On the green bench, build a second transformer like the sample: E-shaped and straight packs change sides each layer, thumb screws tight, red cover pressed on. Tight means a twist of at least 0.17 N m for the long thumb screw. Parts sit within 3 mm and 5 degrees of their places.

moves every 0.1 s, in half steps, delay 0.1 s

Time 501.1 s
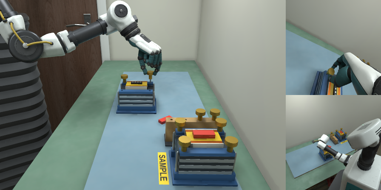C524 R508567448500600500596500472009t515530624i516563625m507545563r490543556l478542551e410539431

hold
R496504501
R496502501
R498500501
R499500503
R499498503
R499498503
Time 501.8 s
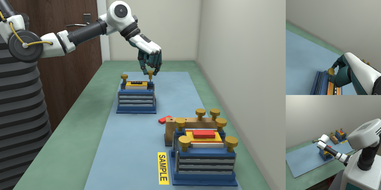C524 R508567448500600500596500472009t515530624i516563625m507545563r490543556l478542551e410539430

hold
R501496502
hold
R498500501
R498502501
hold
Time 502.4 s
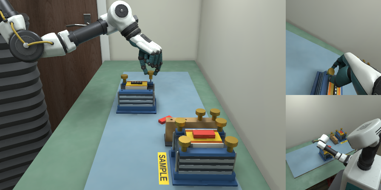C524 R508567448500600500596500472009t515530624i516563625m507545563r490543556l478542551e410539431

R498502501
R496504499
R498502501
R500500500
R500500500
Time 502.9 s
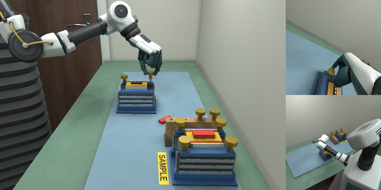C524 R508567448500600500596500472009t515530624i516563625m507545563r490543556l478542551e410539431

R497498499
hold
R498498501
R498496501
hold
R498500501
hold
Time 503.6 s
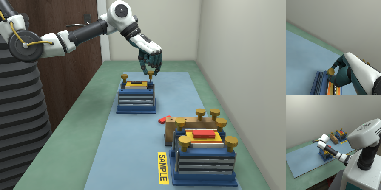C524 R508567448500600500596500472009t515530624i516563625m507545563r490543556l478542551e410539430

R498502501
hold
hold
R498496501
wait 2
R499498503
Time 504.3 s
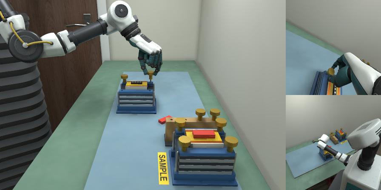C524 R508567448500600500596500472009t515530624i516563625m507545563r490543556l478542551e410539430

R498496501
hold
R498496501
hold
Ri502488496
Rt501506498i501494498
Rt500499500i500501500
Rt500497500i500502500
Rt500496500i500504500
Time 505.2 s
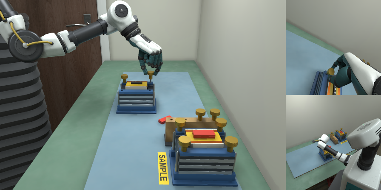C524 R508567448500600500596500472011t515528624i516565625m507545563r490543556l478542551e410539430

Rt500494500i500506500m500499503r500499502l500499502
Rm500499507r500497504l501497503
Rm500498508r500498506l501498505
Rm500499507r500499504l500499503
Rm500500504r500500502l500500502
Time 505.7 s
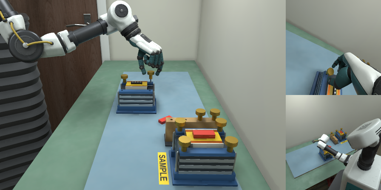C524 R508567448500600500596500472020t515522624i516571625m507543570r490540561l479539555e410539430

Rm500501503r500500502l500500502
Rr500500502
Ri499500500r500500502
Rr500500502l500500502
R498492501r500500502
R498474501r500500502
R499458503500498500500l501500501
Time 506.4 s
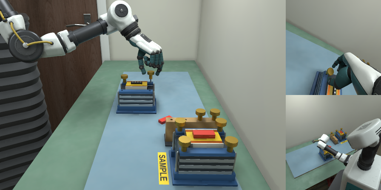C524 R508566448500600500596500472020t515522624i515572625m507544574r490540565l478539559e410539430

R500458506496490506500
R499472509490478514500
R501484515485464523500
R501494521481454528500t500504500i500495500
R503496526477446530500
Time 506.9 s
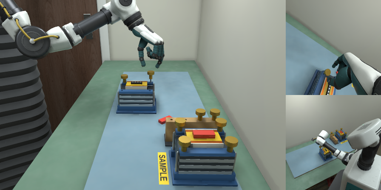C524 R508560449490599492599509489020t515522624i515571625m507544574r490540566l479539560e416537432

R501498527472444529500t500504500i500495500
R499500528469442526500t499504500i500495500
R498500529466442525500i500495500
R497504527465442521500t500503500i501495500
R496506525464442517500t500504500i501494500
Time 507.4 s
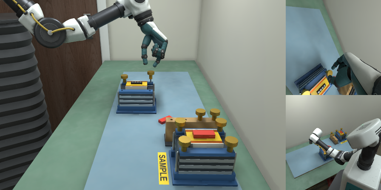C524 R508560455479589460589535529010t515528624i515563626m507544574r490540566l479539560e424531445

R495512521462444514500t500504500i500495500
R493514517464448511500t500504500i500495500
R493518511469456509500t500504500i500495500
R494528506476468504500t500504500i501494500
R495562504488482502500t500504500i501494500
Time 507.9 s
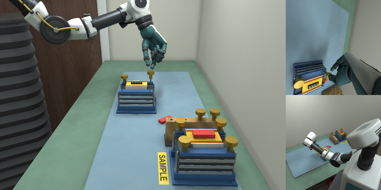C524 R508564457494571430566555550001t515533624i516556626m507544574r490540566l479539560e424530457

R496594501t500504500
R496602499t500504500
R498592501t500504500
R496574501t500505500
R496552501t500505500
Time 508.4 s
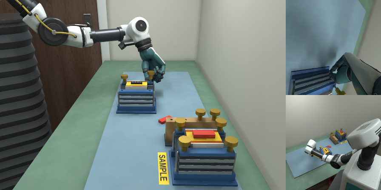C524 R508585457496568427563558551000t515538625i517551625m507544574r490540566l479539560e421531458

R498526501t500503499i500497499
Rt501505498i501495498m500500498r500500498l500500498
Rm500500497r500500497l500500497
Rt500504499i500498499m500500497
Rl500500499
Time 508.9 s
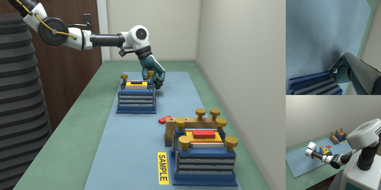C524 R508591458497569427563558552000t515538625i517549625m507544572r490540564l479539557e422531458

Rt500504499i500501500m500500501r500500501l500500501
hold
Rt500504499i500502501
Rm500500501r500500501l500500501
Ri500501500
Rt501506498i501496498m500500499r500500499l501500500
Rm500500498r500501498l501501498
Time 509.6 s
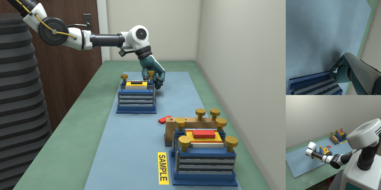C524 R508591457497569427564557552000t514539625i517551625m507544573r490540565l478539558e421531458

Rt501502499i500501500
R496494501t500503499i499501500m499500500r499500500l500500499
Rm500500501r500500501l500499501
Rt500504499i500501500
Rl500500501
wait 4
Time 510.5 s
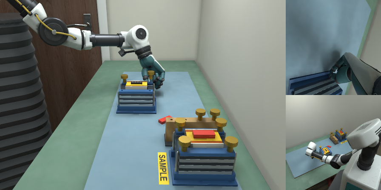C524 R508591458497569427564557552000t514538625i518549625m507544572r490541564l479539558e421531458

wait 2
R497496499
R499498496
R497500492
R497500491
R497498492i500502500
R497496492t500503499
R497498491
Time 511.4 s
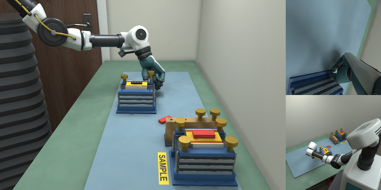C524 R508591456497569427564557552000t515538625i518549625m507544572r490541564l479539558e421532457

R496498489i500501500
R498498488t500506498i501497499
Rt500509496i501493497m500500498r500500498l500500498
Rm500500497r500500497
Ri501493496l501501498
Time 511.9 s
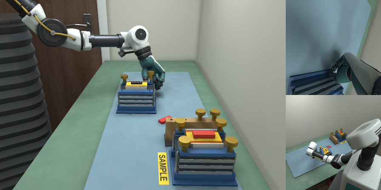C524 R508591455497569428564557552000t515540624i518550625m507544572r490541564l479539558e421532456

Rt499502499i500500499m500500497r500500497l501501498
Rt499501499i500500499m500500497r500500497l501501498
Ri500499499r500501498l500500498
R497498492t499502498i501495498m499500500r500501500
R497498491t500508497i502490496m500500499r499501499
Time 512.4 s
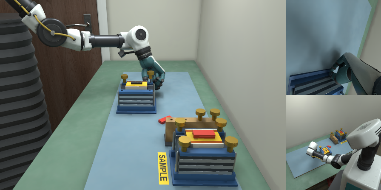C524 R508591455497569428564557552000t516542622i518553625m507544567r490541559l479540554e421532456

R497498491t500509496i502488495m500500498r499501498l500501499
R497498491m500500497l500501498
R498498490t499501499i499494498m500500497r500501497
R497498491t498489503i496505502m500500501r501500500l501500500
Rm500499510r500498509l501498508
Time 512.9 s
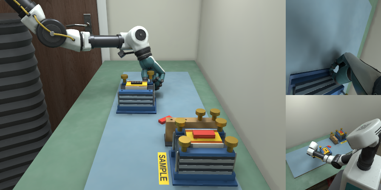C524 R508591454497569428564557552000t516544621i522552625m506544564r490542557l478541552e421532455

hold
Ri499501500
Rr500500502
R496496495
R498496505t498486502i500500499
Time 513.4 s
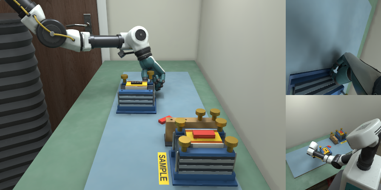C524 R508591454497569428564557552000t516543621i518556627m506543574r490540566l479539560e421533455

R498496518497498503500t498492501i501493497m500500499r500500499l500500498
R497490522494488513500t499500499i502487495m500500497r500500497l500500497
R496484525493480522500t500508498i502486495
R496480525493476528500t501509498m500500497r500500497l501500497
R497482522492478526500t501503500i499498499m500500497r500500497
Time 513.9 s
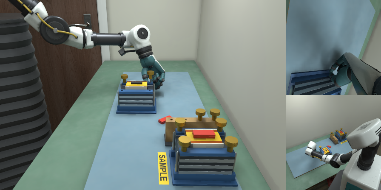C524 R508590457497566425555563554000t515538621i520548623m506543572r490540564l479539557e423530459

R498486513495486517500t500497501i497503501m500500497l501501498
Rm500500497r500500497l500500498
Rm500501498r500501498l500501498
Rt501502500i501497499l500501499
Rt501507498i501494498
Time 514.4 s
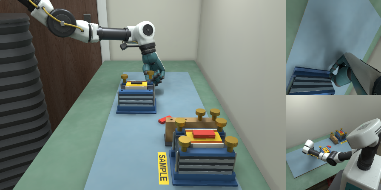C524 R508588460497564423541571557000t514536622i518550624m506543567r490540560l479540554e428525463

Rt507508499i500502500m500499502
Rt528519494i498534504m499498519r500498509l501500502
Rt543532482i501568495m498526552r498506539l500498520
Rt542543468i506584475m497581551r494547560l493518545
Rt520546459i508560472m499609515r489601532l483560543
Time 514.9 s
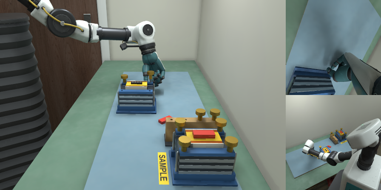C524 R508588460497564423541571557000t540552618i517580629m505542589r491538571l480539558e428525463

Rt500537466i505551473m500586485r492595504l480583512
Rt495521479i505544475r499556482l482561491
Rt495508494i503512491m503519489l493527485
Rt498494506i500485510m503491503r502487508l498502498
Rt492477513i498449519m506440499r504446516l504478512
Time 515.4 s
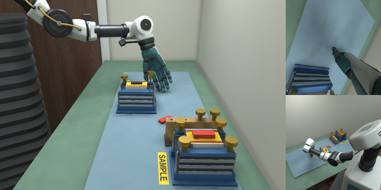C524 R509583459500566425545568559014t560601574i518631610m497630620r481638604l457617590e427526461

R492532501491500512500t481462512i499427515m509420470r507410490l514436506
Rt469453500i503433509m507431451r507420458l519426477
Rt473465494i502465497m504469456r505455452l515447458
Rt483479495i501488497m501493479r502489471l509481467
R490492502t492493496i501494498m500498493
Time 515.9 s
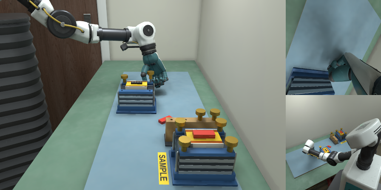C524 R509588460497564424541570558000t531554584i516554626m506545581r490541579l475541576e428525462

Rt496496499r500500494l501500495
R494498496t497497498m500500499
R495498487
R492498479
R490498478r500500499
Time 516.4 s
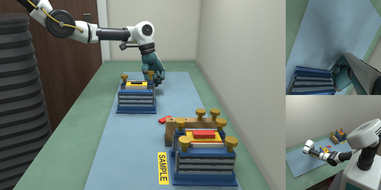C524 R508588459497564423541571557000t521545580i517548624m506543575r490540567l478539560e427526462

R490496484
R493498492
hold
hold
hold
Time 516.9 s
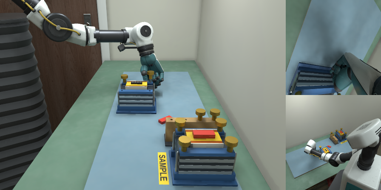C524 R506588456497564423541571557000t521544580i517548624m506543575r490540566l478539560e425528459

R498496501
R500498500
R504498499
R506500498
R505500496
R501500496
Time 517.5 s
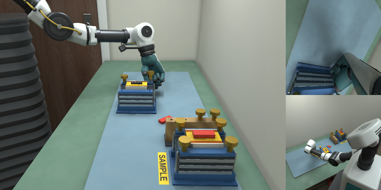C524 R507589455497564423541571557000t521544580i517548624m506543575r490540566l478539560e427527459

R498496494
R495496493
R497496492
R497496492
R498496494
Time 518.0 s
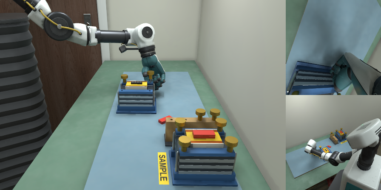C524 R508589454497564423541571557000t521544580i517548624m506543575r490540566l478539560e427527458

R497496492i499503501
R497496492
hold
hold
Ri500501500
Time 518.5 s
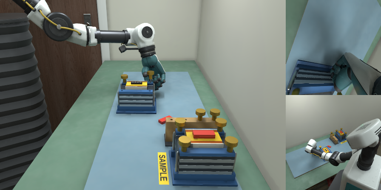C524 R508589453497564423541571557000t521544580i517550625m506543575r490540566l478539560e426528458

R498498494i500499500
R497498492i500500501
R497498491
R498498490i501496498
R498498488i501495498
hold
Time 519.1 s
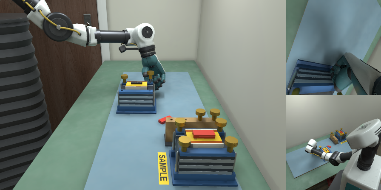C524 R508589453497564423541571558000t521544580i517549625m506543575r490540566l478539560e426528457

R497498486i500498499
hold
hold
hold
R497494503
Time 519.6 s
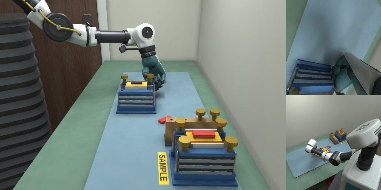C524 R508589453497564423541570558000t521544580i517548624m506543575r490540566l478539560e426528457

R496490518i500499500
R499480526506506498500
R499468528514512497500i500499500
R500458523518514496500i500501500
R499458520518516496500
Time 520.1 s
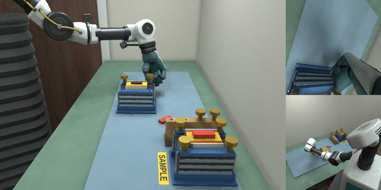C524 R508585457494568427545567559000t521544580i518546624m506543575r490540566l478539560e427527458

R498458513519518495500i500502501
R500456506523522494500i500501500
R499456503525522493500
R498456501524524491500i500501500
R498456501524524491500
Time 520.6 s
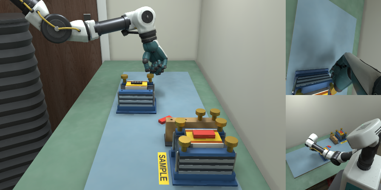C524 R508575460487582444560551562000t521544580i518547624m506543575r490540566l478539560e426529452

R498456501524524491500
R498458501525522493500
R498460501523522494500
R498472501516514496500
hold
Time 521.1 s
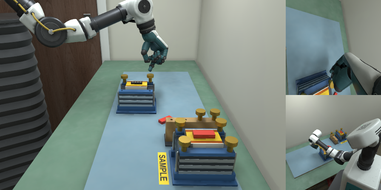C524 R508567461484591463573536558000t521544580i518548624m506543575r490540566l478539560e425531445

hold
hold
hold
Rt500500502i499503501
Rt499499516i498517504
Rt497482538i497534504
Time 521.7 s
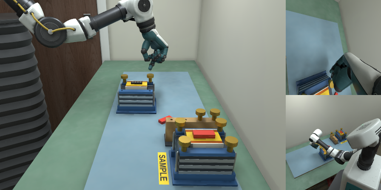C524 R508566461484592464573535558000t521544580i517549624m506543575r490540566l478539560e425531444

Rt495454542i499544501
Rt496448527i500539496l501500500
Ri500523496
Rt499482498i500513497
Rt499492498
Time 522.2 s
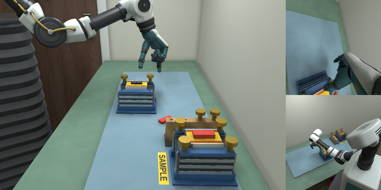C524 R508566461484592464573535558061t516496625i515600625m506544575r490540566l479539560e425531444

Ri500503499
R497492499501498497500t500514501i500488501
R497482497507490495500t500516501
R496474489513480495500t500515501i500487501
R494472477521468492500t500511500i500489500
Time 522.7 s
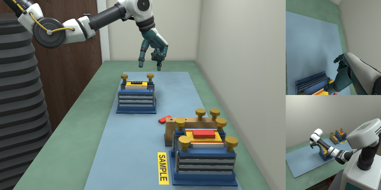C524 R508565460487593466572532562051t516502625i515593625m506544575r490540566l479539560e425531443

R494476466527460492500t500513500i500488500
R494486455534452494500t500513500i500490500
R496494453535450498500t500511500i500489500
R495504457534454500500t500500499i500497500m500500499
R497512469528462501500t500505499i501492499m500500498r500500498l500500498
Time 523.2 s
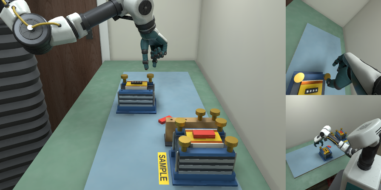C524 R508562452500599487544511589026t515518625i515577626m506543575r490540566l479539560e424528418

R498518482520474501500t500502500i500496500m500500499r499500500l500500499
R497518492513484502500m500500501r500500501
Rt500501500i500498500m500500501r500500501l500500501
Rt500508499i500491499m500500499r500501499l500500499
Rt500501500i499500500m500501500r500501500l500500501
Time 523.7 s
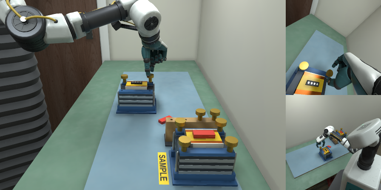C524 R508566449500600500529500596021t516521624i516572625m506543574r490540566l478539559e426523409

Ri499502500m500500501r500500501
Rm500500501r500500501
Ri500502500
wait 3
R498498501
R498502501
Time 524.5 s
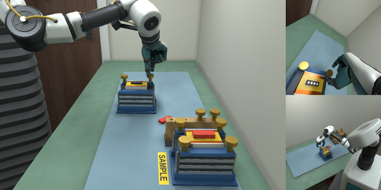C524 R508566449500600500529500596021t515522624i515572625m506544574r490541566l478539560e426523409

R497506499
R497512499
R496516501
hold
R496502501
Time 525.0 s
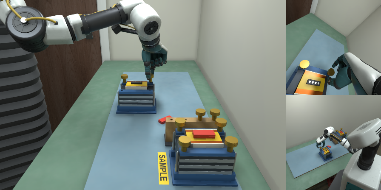C524 R508569449500600500529500596021t515522624i515572625m506544574r490541566l478539560e425523410

R498498501
hold
hold
Rt500505500i500495500
hold
Rt500505500i500495500
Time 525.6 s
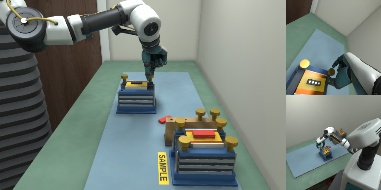C524 R508570449500600500529500596018t515524624i515570625m506543574r490541566l478539560e425524410

Rt500504500i500495500
Rt500504500i500495500
Rt499504500i500495500
Rt500501500i500498500
Rt500506498i501494498m500500499r500500499l501500499
Rt501511496i502488496m500500497r500500497l501500497
Rt501515495i502485495
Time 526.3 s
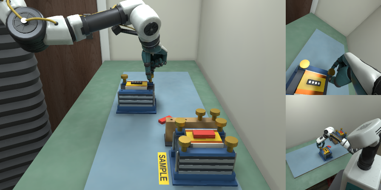C524 R508570449500600500529500596010t515528624i515565626m506543574r490541566l479539559e425524410

Rt501514496i502486496m500500497r500500497
Rm500500497r500500497l501501497
Rm500500497
Rm500500497r500500497
Rm500500497r500500497l500500498
hold
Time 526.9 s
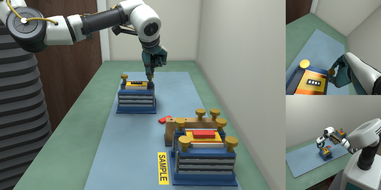C524 R508570449500600500529500596010t515529624i516564625m506544568r490540561l479540555e425524410

Rm500500497r500501497l500500498
hold
Rm500500497l500501498
hold
Rm500501498r499501499
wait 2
Rt502514497r500501499l500501500
hold
